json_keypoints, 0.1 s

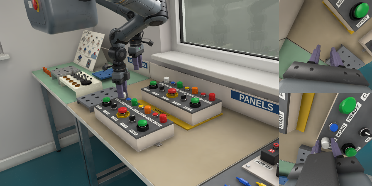R 271 133 88, 0 0 -100, -80 -60 0, 36. L 467 282 154, 0 0 -100, -87 -50 0, 34. Base. Camera -312 -1019 601, 47 80 -37, 84 -54 -10
{"right": {"points": [271.4, 133.3, 208.3, 293.8, 150.1, 88.3, 248.6, 116.7, 88.3]}, "left": {"points": [466.9, 281.8, 274.0, 443.5, 268.3, 153.9, 490.5, 295.5, 154.0]}, "base": [0.0, 0.0, 0.000]}

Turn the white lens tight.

{"right": {"points": [271.6, 133.5, 208.3, 285.5, 149.8, 88.3, 257.2, 117.2, 88.3]}, "left": {"points": [466.9, 281.6, 274.0, 443.5, 268.2, 154.0, 490.6, 295.4, 154.1]}, "base": [0.0, -0.1, 0.000]}
